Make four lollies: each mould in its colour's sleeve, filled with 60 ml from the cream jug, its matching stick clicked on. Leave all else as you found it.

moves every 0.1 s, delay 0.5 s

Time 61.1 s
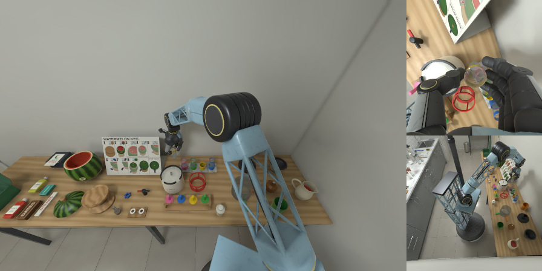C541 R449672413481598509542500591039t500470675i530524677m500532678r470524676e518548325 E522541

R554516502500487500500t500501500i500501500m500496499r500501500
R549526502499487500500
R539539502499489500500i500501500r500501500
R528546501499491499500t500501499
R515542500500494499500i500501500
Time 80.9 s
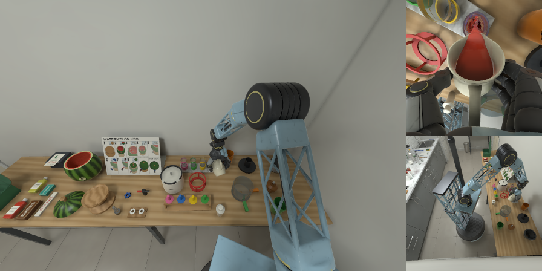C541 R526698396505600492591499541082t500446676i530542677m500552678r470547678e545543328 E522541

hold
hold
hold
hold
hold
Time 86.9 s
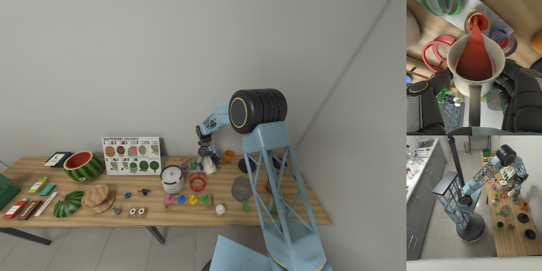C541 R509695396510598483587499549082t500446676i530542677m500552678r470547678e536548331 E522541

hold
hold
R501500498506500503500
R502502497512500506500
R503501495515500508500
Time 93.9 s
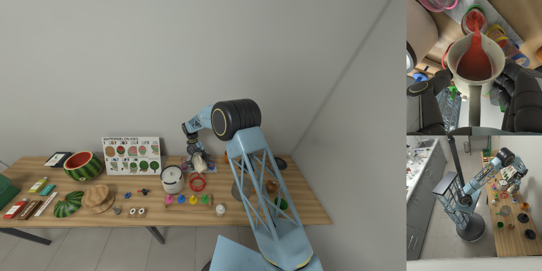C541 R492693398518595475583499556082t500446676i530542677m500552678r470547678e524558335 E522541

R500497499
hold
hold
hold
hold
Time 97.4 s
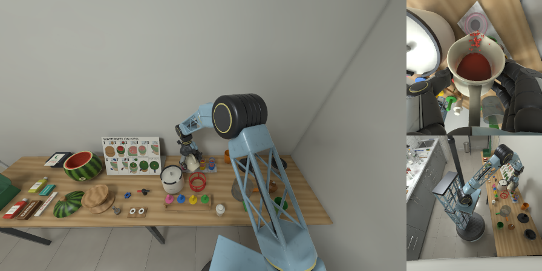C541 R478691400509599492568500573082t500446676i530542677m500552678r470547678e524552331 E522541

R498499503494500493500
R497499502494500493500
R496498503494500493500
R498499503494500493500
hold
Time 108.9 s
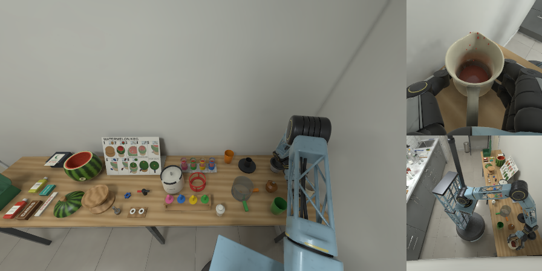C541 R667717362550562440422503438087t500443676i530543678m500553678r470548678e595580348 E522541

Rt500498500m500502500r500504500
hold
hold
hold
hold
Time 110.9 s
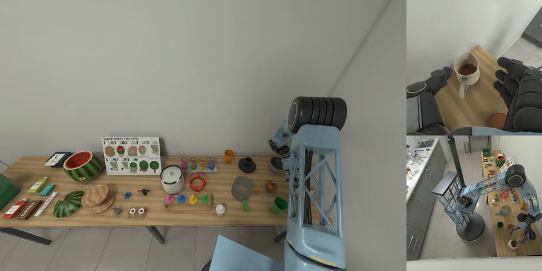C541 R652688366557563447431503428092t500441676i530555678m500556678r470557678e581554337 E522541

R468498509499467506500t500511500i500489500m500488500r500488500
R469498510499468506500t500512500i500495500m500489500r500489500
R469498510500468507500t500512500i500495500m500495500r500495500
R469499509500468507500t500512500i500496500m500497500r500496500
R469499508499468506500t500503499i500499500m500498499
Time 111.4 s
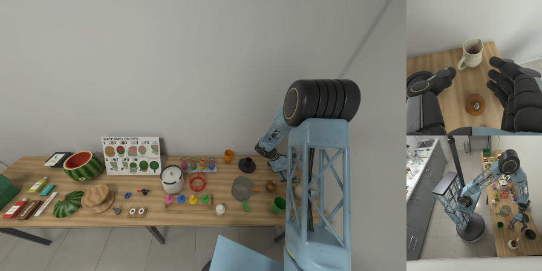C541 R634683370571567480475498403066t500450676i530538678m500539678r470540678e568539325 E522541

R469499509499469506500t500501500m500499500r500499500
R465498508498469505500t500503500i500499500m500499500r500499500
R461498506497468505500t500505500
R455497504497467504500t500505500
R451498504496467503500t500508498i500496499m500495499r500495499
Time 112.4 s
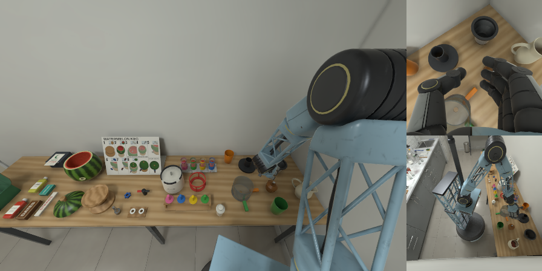C541 R598682380539580546578497438030t500471676i530525678m500525678r470525678e565521302 E522541

R444497505495466501500
R445497505495466502500
R445497505495467502500
R444497503495468501500
R441498500495468499500
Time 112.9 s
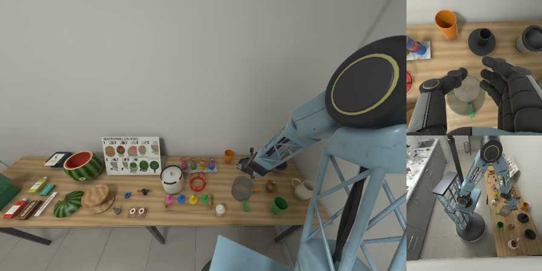C541 R569681381510585552599494491027t500474676i530524678m500524678r470524678e567518296 E522541

R443498494495470497500
R446499488495474495500e482502509
R450499481496478493500e474500504
R454500478496482492500e470498501
R456500475497484491500e469498498
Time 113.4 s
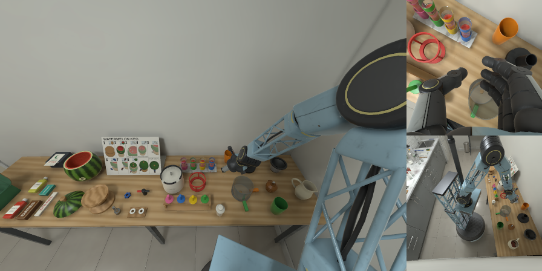C541 R539680381482589541588496548028t500473676i530524678m500525678r470525678e573519298 E522541

R457500473497484489500e468499498
R456501470498484488500e470500499
R454501468498484488500e473503502
R452502465497483487500e476506507
R450502464497482486500e471509509
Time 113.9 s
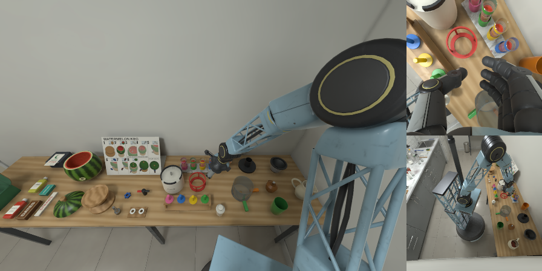C541 R513680373477595523558494581028t500473676i530524678m500525678r470525678e562520300 E522541

R448502465497482486500
R453508470498484489500
R462516480498486493500
R474521490499489497500
R482522497499491499500
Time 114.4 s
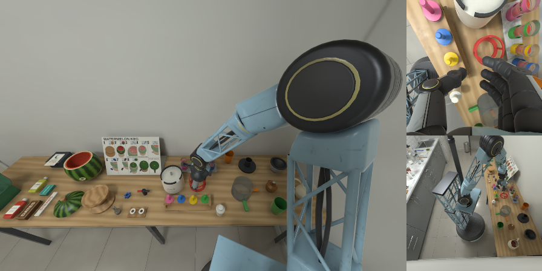C541 R490681357492599515531488594028t500473676i530524678m500525678r470525678e548521301 E522541

R489516499
R496507500500498501500
R500501500
hold
Rr500499500
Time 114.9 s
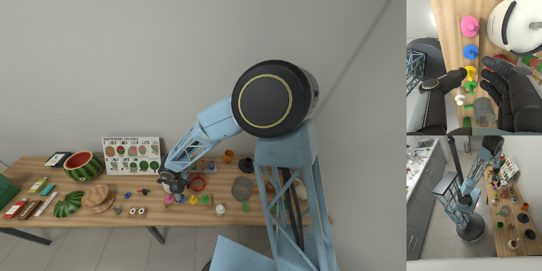C541 R469687344506599511502488599028t500473676i530524678m500525678r470525678e531528306 E522541

R500506500t500503500i500498500m500498500r500497500
R500514499i500499500r500498499
R500522499t500501500r500499500
R499525499t500501500r500499500
R499524499t500505498i500498499m500497499r500497499
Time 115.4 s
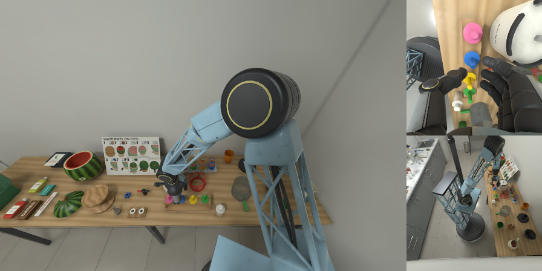C541 R466691344505599512498489599028t500473676i530524678m500525678r470525678e527530309 E522541

R500520499t500501500i500499500m500499500r500499500
R500515499t500503500i500496500m500496500r500497500
R501508500t500502501i500493501m500496500r500497501e496505505
R500503500t500503501i500496501m500495501r500496501e500503503
Rt500504500i500496500m500495500r500495500e500501501
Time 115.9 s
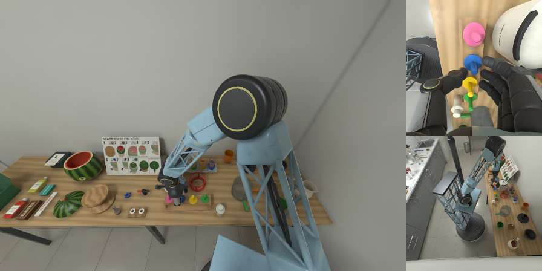C541 R466699344505599511498489599024t500475676i530523678m500523678r470523678e523534312 E522541

Rt500504500i500496500
Rt500502499i500498499m500498499r500498499
Rt500506498i500497499m500496499r500497499
Rt500509496i500496498m500494497r500496498
Rt500510496m500493497r500496498
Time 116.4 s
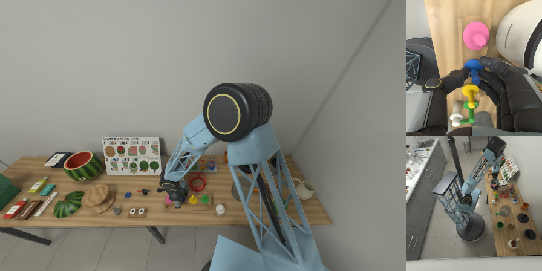C541 R466706344505599511498489599016t500479676i530518678m500518678r470518678e519538315 E522541

Ri500496499m500492497r500496499
Rm500491497
R500492499
R500480500m500490497
R500466500
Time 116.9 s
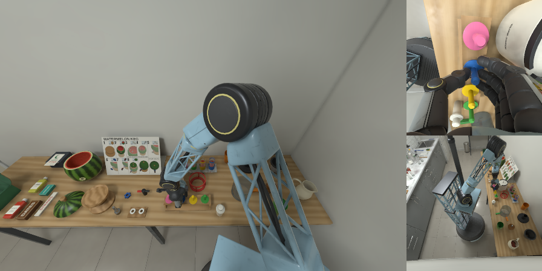C541 R466705344505599511498489599011t500482675i530513677m500516678r470513677e519538315 E522541

R501456501
R505453507
R512457517e532483488
R521467528e532489496
R527476537e530495502
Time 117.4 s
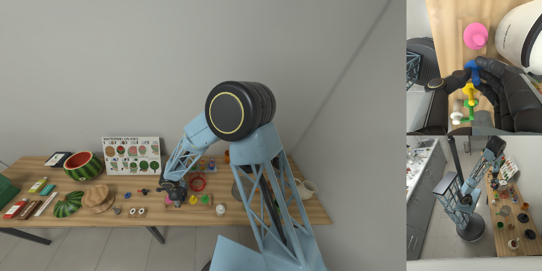C541 R466702344505599512498489599010t500484674i530510676m500517678r470509676e521536314 E522541

R530482541e527499506
R531487543e525502509
R532491544e523504511
R532494544e521506512
R532495544e520507513
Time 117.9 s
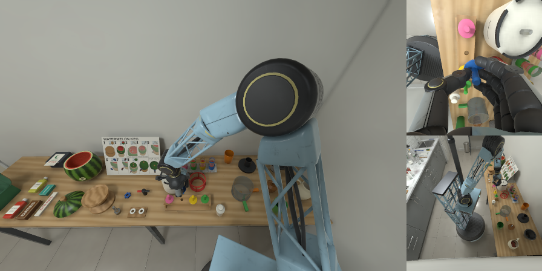C541 R470681350505599512498488599010t500484674i530509676m500517678r470509676e535526306 E522541

R532496544e519509514
R532497544e519510515
R532498544e518512515
R532500544e517513516
R532501544e517514517
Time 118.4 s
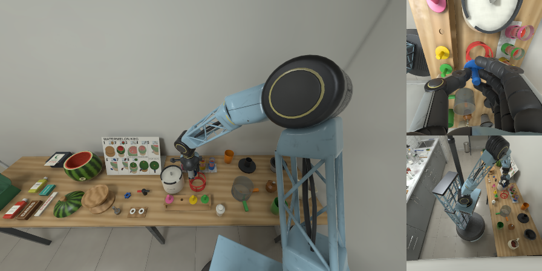C541 R485674372505599511498489599010t500484674i530509676m500517678r470509676e548527311 E522541

R532503543e517516518
R531505542e516518519
R525510535
R518514525
R509512513
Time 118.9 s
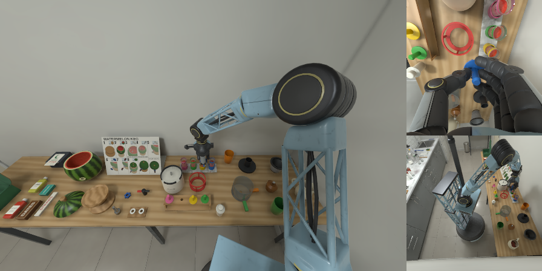C541 R502673395505599511498489599010t500484674i530509676m500517678r470509676e558533319 E522541

R503506504
hold
R500500499
Rt500507498m500489496
R500507500
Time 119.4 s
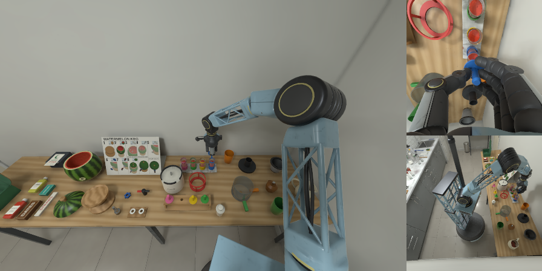C541 R515677413505599511498489599010t500484674i530509676m500517678r470509676e565542328 E522541

R500518499500500499500
R499528499
R499531499
R500527499
R501521499500500500500
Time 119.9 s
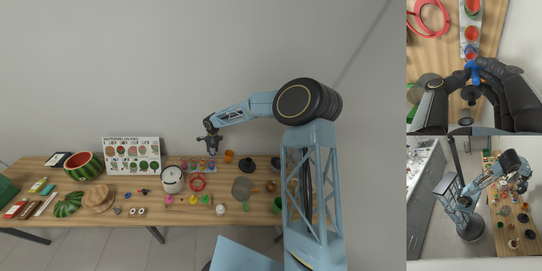C541 R516679415505599512498489599010t500484674i530509676m500517678r470509676e565542329 E522541

R500515500
R500513500e501509507
R500512500
R501512499
R500512499
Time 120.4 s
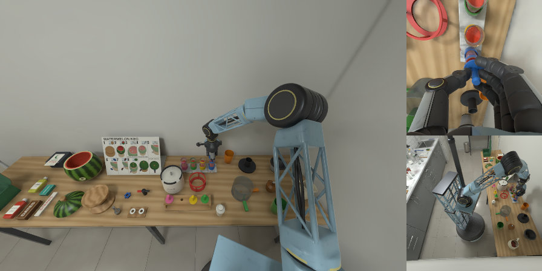C541 R516691415506599511498489599010t500484675i530509676m500517678r470509676e563548334 E522541

Rt500508497i500499500m500490497r500499500
R501508501500500499500
R501501501
R500495501
R500491500
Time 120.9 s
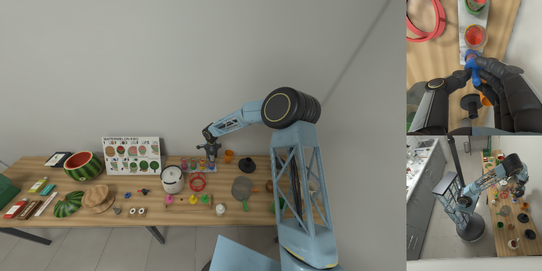C541 R516697415506599511498489599010t500485674i530509676m500518679r470509676e562551337 E522541

R500489499
hold
hold
Rt500506498i500501500m500490497r500501500
Rt500505498
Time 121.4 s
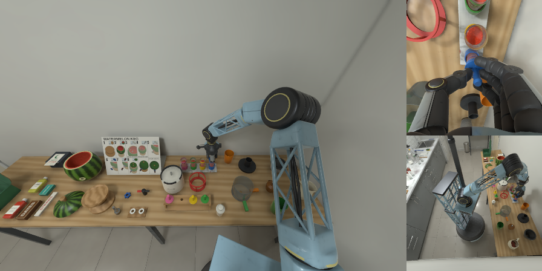C541 R516696414506599511498489599010t500486674i530509676m500519679r470508676e562551336 E522541

hold
R500502500
R500505500m500491497
R500505500t500502499m500496499
Rt500499500m500500501
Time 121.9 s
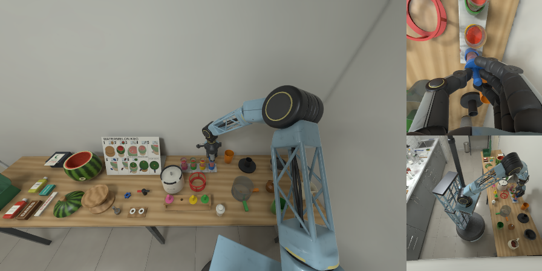C541 R516694414506599511497489599010t500486674i530509676m500519679r470509676e562549335 E522541

Ri500501500m500501500r500501500
hold
Rt500499500i500502500m500501499r500502500
Rt500498500i500502500m500501499r500502500
Rt500494500i500507500m500505499r500507500
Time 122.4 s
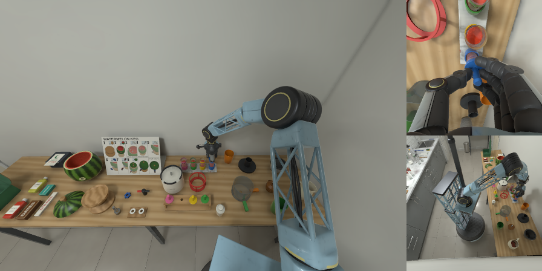C541 R516695414506599511497489599010t500486674i530509676m500519679r470509676e562550336 E522541

Rt500491501i500511501r500511501
Rt500492501i500510502m500503500r500510502
Ri500507502r500507502
Rm500499500
Rm500499499r500502500
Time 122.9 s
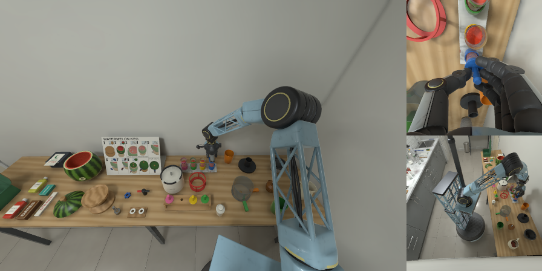C541 R516695414506599511497489599014t500484674i530511676m500521679r470511676e562550336 E522541

Ri500501500
R500499500r500501500
R500495500
R500491500
R501485500
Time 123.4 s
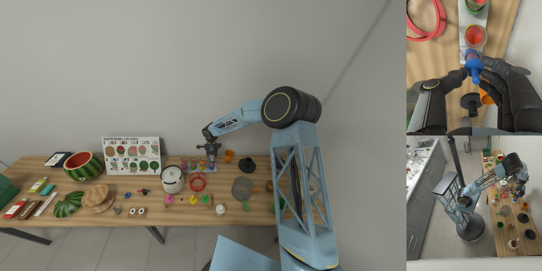C541 R516695414506599511497489599027t500475675i530523678m500525679r470523678e562550336 E522541

R501480500
R500483500
R500491499
hold
R500500500
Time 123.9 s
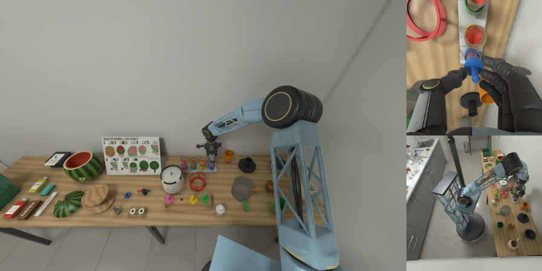C541 R516694414506599511497489599026t500474675i530524678m500524678r470524678e562549335 E522541

Rt500499500i500501500r500501500
R499493499
R499482496
R494476485e503484485
R487477470
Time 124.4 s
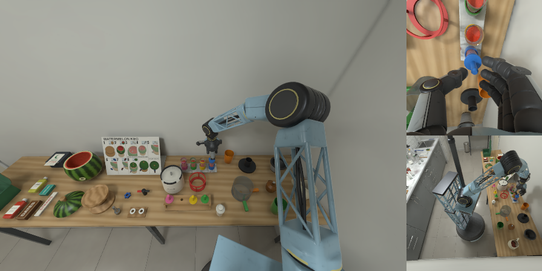C541 R516687414506599511497489599026t500474675i530524678m500524678r470524678e563546333 E522541

R481484459
R479490453
R478495451
R478498450
R478500450499500501500e489484480
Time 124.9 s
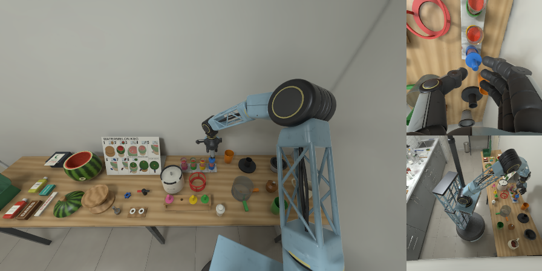C541 R515682412506599511498489599027t500474675i530525678m500524678r470525678e563543329 E522541

R478501450e489485481
R478502450e487487482
R477504450e484488482
R477507450500500500500e483490483
R479509452
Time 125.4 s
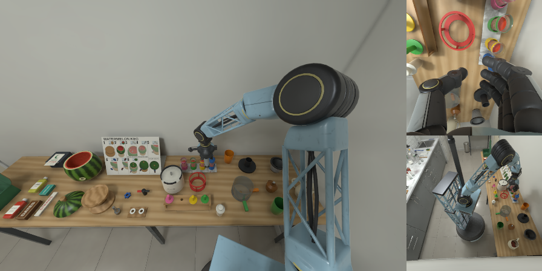C541 R505677389506599512497488599027t500474675i530525678m500524678r470525678e557531316 E522541

R479513453
R480519456
R485523465
R491524478
R496518491
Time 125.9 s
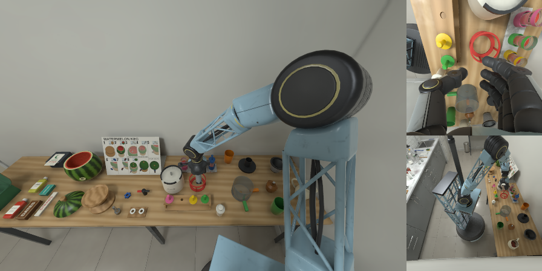C541 R493679363506599512498488599027t500474675i530525678m500524678r470525678e549524307 E522541

R499509497
R500502499500500501500
hold
hold
R501501501t500499500
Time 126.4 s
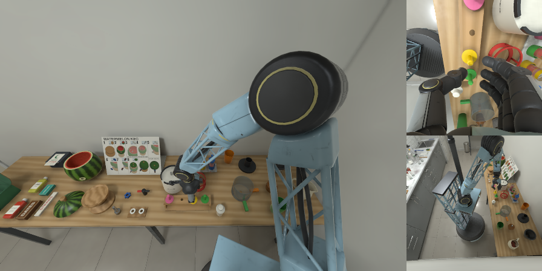C541 R485688344506599512498488599027t500474675i530525678m500524678r470525678e538524304 E522541

R501509500
R500517499t500502500i500498500m500499500r500498500
R499524499t500500501i500499500r500499500
R499525499t500500501m500499500
R501523499t500505498i500497499m500497499r500497499
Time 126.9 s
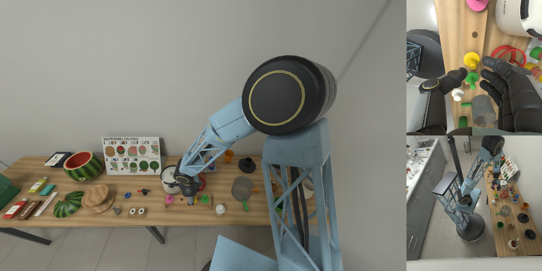C541 R484691343505599512498488599027t500474675i530525678m500524678r470525678e536525305 E522541

R500518499t500502500i500499500m500499500r500499500e489511510
R500512499t500504500i500496500m500497500r500496500e493507507
R500506499t500503501i500496501m500497501r500496501
Rt500504500i500496500m500496500r500496500
Rt500505500i500495500m500496500r500495500
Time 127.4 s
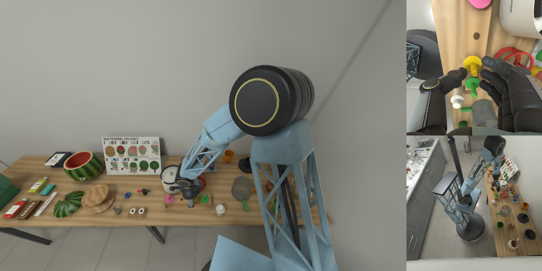C541 R484700343505599511498489599027t500473676i530524678m500523678r470524678e531530310 E522541

Rt500505500i500495500m500499500r500495500
Rt500501500i500499500r500499500
Rt500503498i500499499m500498499r500499499
Rt500507496i500498498m500495498r500498498
Rt500509496i500496498r500497498
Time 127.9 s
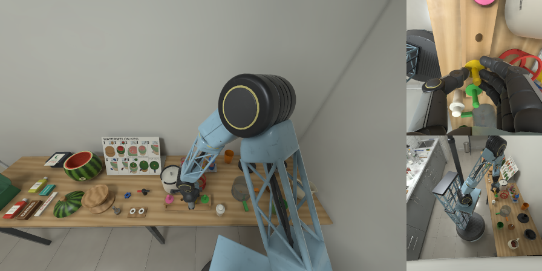C541 R484705343505599512498488599018t500478676i530519678m500520678r470519678e527533313 E522541

Rt500508497i500496499m500494498r500496499
R500498500m500493498
R500486500m500492498
R500472500m500491498
R501457501i500499500
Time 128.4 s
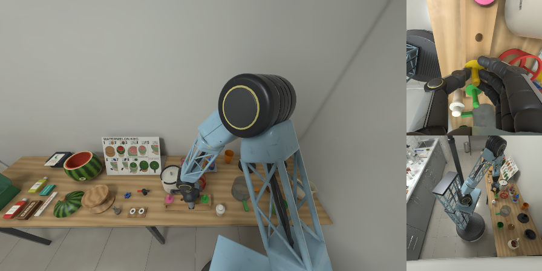C541 R484705343505599512498488599012t500483675i530515677m500518678r470515677e527533312 E522541

R502449505t500506498r500499500
R504451518m500491497
R506459532m500490497
R509471546i500499500e526501507
R510480554
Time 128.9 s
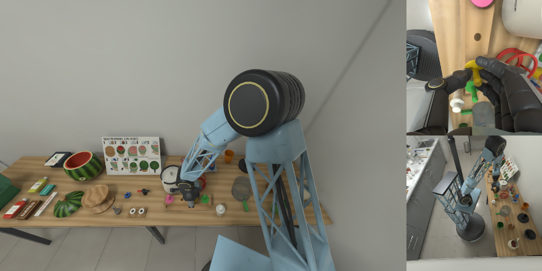C541 R484700343505599512498488599010t500485674i530511676m500519678r470511676e531530310 E522541

R511487557
R511491557t500507498
R511494558
R512496558e511519528
R512498558e510522529
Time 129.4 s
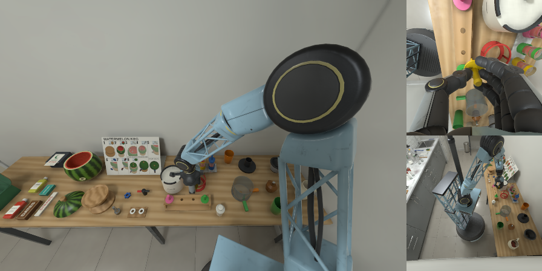C541 R486678354505599512498488599010t500485674i530510676m500519678r470510676e545522303 E522541

R511500558e508523528
R510503557t500505498m500489496e506526528
R510506554
R509512542
R506516527t500504499
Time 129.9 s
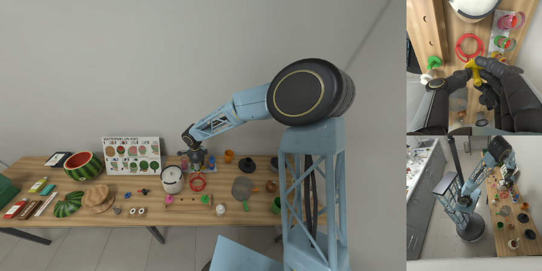C541 R492673383505599511497489599010t500486675i530509676m500519679r470510676e552530315 E522541

R502512512m500490497
hold
hold
Ri500501501r500500501
R500502500t500504499m500491497r500501501
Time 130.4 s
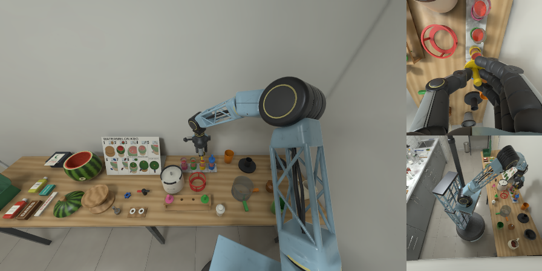C541 R497675411505599511498490599010t500485675i530509676m500519679r470510676e555543329 E522541

R500512500500500498500t500503499m500492498
R500522499500500497500i500501500
R500530499500500497500t500502499m500493497r500501500
R500530500500500497500t500501500i500502501m500494498r500502501
R501525500
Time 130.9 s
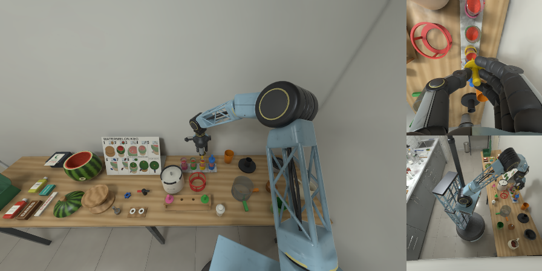C541 R498678414505599512498488599010t500485675i530510676m500518679r470510676e555545332 E522541

R499518500500500499500t500503499i500501500e496511509
R500513500500500499500t500503499m500495498
R501513499t500502499m500496499
R500513500i500501500r500501500
R500513499
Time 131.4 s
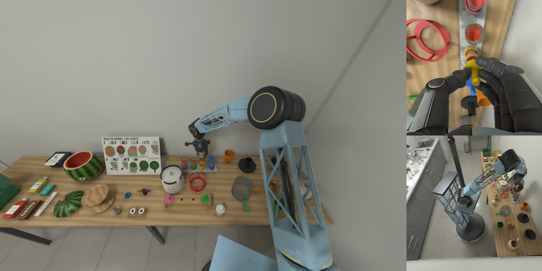C541 R498689414509599511497489599011t500483676i530511677m500517679r470511677e550550336 E522541

R500513500t500504499i500499500r500499499
R500511500t500506499i500497500m500492498r500497499
R500506501t500508498i500496499m500490497r500496499
R501500501
R501495501
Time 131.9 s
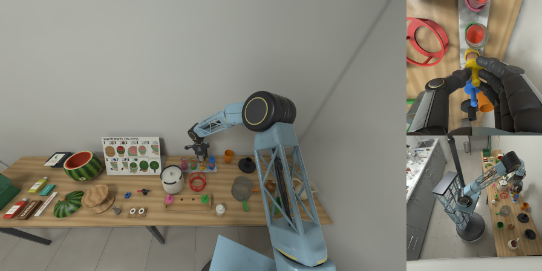C541 R498696414511599511497489599011t500484675i530512677m500518679r470512678e549555339 E522541

R501491500t500505498m500490497
R500491500t500503499i500501500m500491497r500501500
Rt500502500i500502501m500492498r500502501
R500498500t500501500i500503501m500493498r500503501
Rt500501500m500494498r500503501
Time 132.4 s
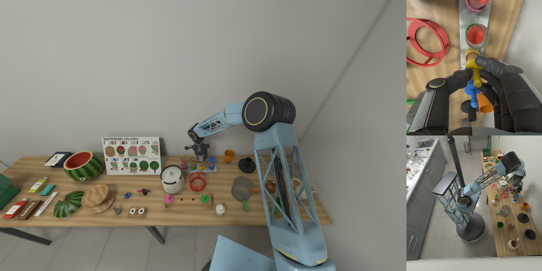C541 R498696414510599510497490599010t500487674i530509677m500520679r470509677e549555339 E522541

Rt500500499
Ri500501501
R500500500t500500499m500495499
R500502500t500502500m500496499
R500506500t500505498i500499499m500495498r500499499
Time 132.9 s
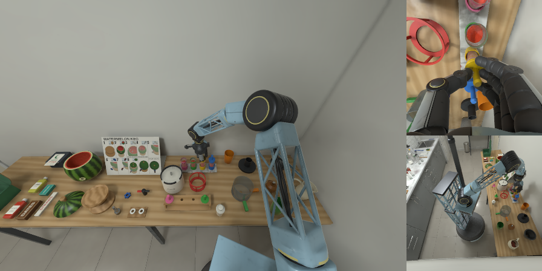C541 R498694414510599511497489599011t500486675i530510677m500519680r470510677e549553338 E522541

R500507500t500503499m500498499r500499500
Rt500499500i500501500m500500499r500501500
Rm500501500
Rt500498500i500502501r500502500
Rt500498500i500502500m500501500r500502500
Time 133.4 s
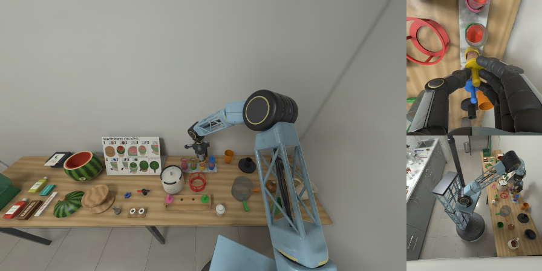C541 R498694414510599511497489599012t500484675i530512678m500518680r470512678e549553338 E522541

Rt500498500i500502500m500501500r500502500
Rt500495500i500506500m500504500r500506500
Rt500492500i500510500m500505499r500509500
Rr500508501
Rm500501499
